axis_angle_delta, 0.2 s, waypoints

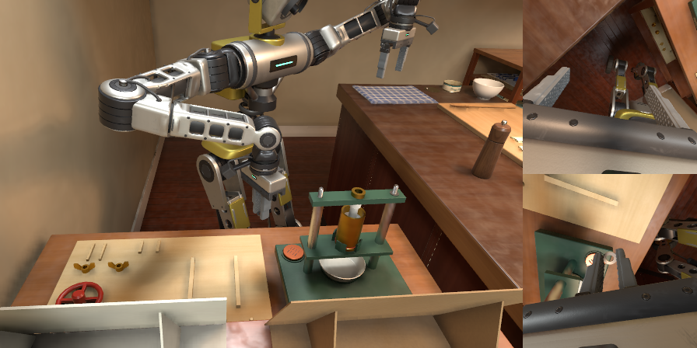R 321 -294 165, 0 0 -100, -99 17 0, 19. L 318 256 411, 0 0 -100, 0 -100 0, 110. Base. Camera 775 -802 703, -57 63 -54, 72 69 5

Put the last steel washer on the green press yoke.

right position: 0.5 2.1 4.7; rotation: 0.00 0.00 1.00 8.0; gripper: 1.6
left position: 0.0 0.0 0.0
base: 0.0 0.0 0.0
